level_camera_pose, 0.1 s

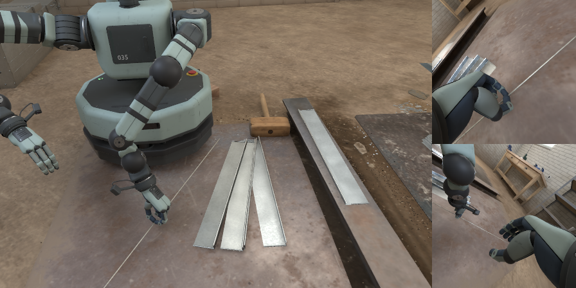R -454 538 700, 28 96 -7, 70 -26 -66, 36, tips 13 15 104, 18 63 105, 3 64 105, -10 65 102. L -202 764 694, -18 98 -12, -90 -11 42, 0, tips 15 -33 90, 16 -43 92, 5 -37 53, -8 -36 47. Camera 797, -2 57 82, 100 3 0
R387635425528596493570474434036t500500500i500500500m500500500r500500500 L449691424482598488410489542000t500500500i500500500m500500500r500500500

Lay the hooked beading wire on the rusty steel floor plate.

R387634425528596493570474434035r500501500 L449692424482598488410489542000t503484490i504516486
